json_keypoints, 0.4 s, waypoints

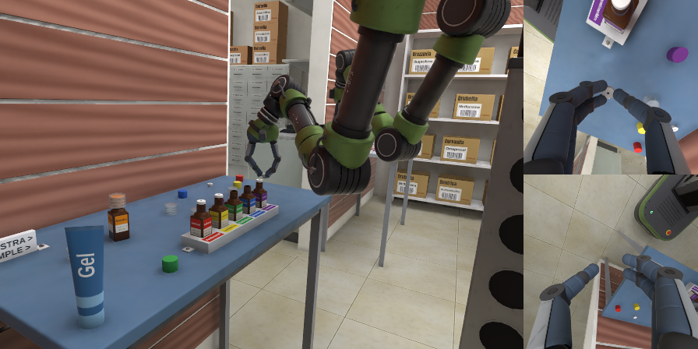R 501 -375 998, -5 5 -100, -70 71 7, 33, tips 0 -25 146, 12 24 146, -12 24 146. L 505 30 882, -4 -4 -100, 81 59 -5, 7, tips 0 12 145, 12 -13 146, -12 -12 146. Base. Camera -155 765 1091, 66 -72 -22, -74 -68 4
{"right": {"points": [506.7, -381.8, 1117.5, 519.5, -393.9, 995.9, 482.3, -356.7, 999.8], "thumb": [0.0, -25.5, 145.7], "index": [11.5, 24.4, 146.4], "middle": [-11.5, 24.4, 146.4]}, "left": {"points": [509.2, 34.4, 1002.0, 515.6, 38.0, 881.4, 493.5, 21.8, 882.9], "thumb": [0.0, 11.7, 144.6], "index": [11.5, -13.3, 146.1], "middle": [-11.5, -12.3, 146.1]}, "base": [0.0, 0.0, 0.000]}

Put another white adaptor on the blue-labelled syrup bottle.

{"right": {"points": [506.7, -381.7, 1117.6, 519.6, -394.1, 996.0, 482.3, -356.7, 999.8], "thumb": [0.0, -25.8, 145.8], "index": [11.5, 24.7, 146.5], "middle": [-11.5, 24.7, 146.5]}, "left": {"points": [464.5, 126.0, 1039.2, 466.3, 127.5, 918.8, 450.2, 115.7, 920.1], "thumb": [0.0, 3.3, 141.0], "index": [11.5, -6.4, 143.5], "middle": [-11.5, -5.3, 143.6]}, "base": [-0.1, 0.0, 0.000]}
